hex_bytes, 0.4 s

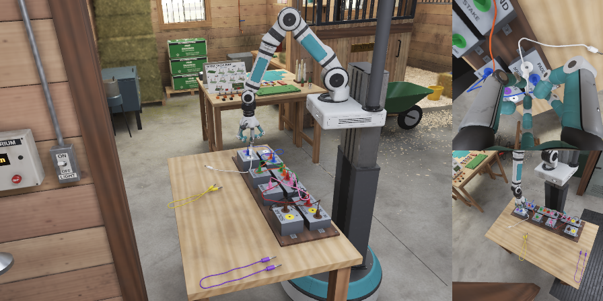R 88 728 1670, 0 100 0, -29 0 96, 36, tips 0 -16 141, 26 -8 109, 18 25 146, -18 25 147, -26 -8 108. Base. Camera 891, -2 42 91, 100 5 0

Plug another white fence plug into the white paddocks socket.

800800800800800800BAC8007AA82F800800800800800800800800800800800800800800800
